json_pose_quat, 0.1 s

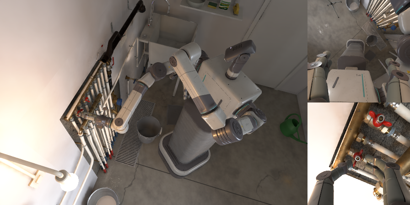R 836 -247 1237, 71 -70 0, -37 -37 -85, 29, tips 0 -24 145, 12 23 147, -12 23 147. L 335 -62 1436, 0 0 -100, 0 -100 0, 126, tips 0 75 145, 12 -74 147, -12 -74 147. Camera 833 389 2225, -34 -44 -83, -87 49 9
{"right": {"position": [0.836, -0.247, 1.237], "rotation": [0.085, -0.437, 0.554, -0.703], "gripper": 0.029, "thumb": [0.000, -0.024, 0.145], "index": [0.012, 0.023, 0.147], "middle": [-0.012, 0.023, 0.147]}, "left": {"position": [0.335, -0.062, 1.436], "rotation": [0.002, 1.000, 0.001, -0.001], "gripper": 0.126, "thumb": [0.000, 0.075, 0.145], "index": [0.012, -0.074, 0.147], "middle": [-0.012, -0.074, 0.147]}}

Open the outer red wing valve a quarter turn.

{"right": {"position": [0.842, -0.252, 1.237], "rotation": [0.042, -0.470, 0.528, -0.707], "gripper": 0.024, "thumb": [0.000, -0.019, 0.144], "index": [0.012, 0.019, 0.146], "middle": [-0.012, 0.018, 0.146]}}
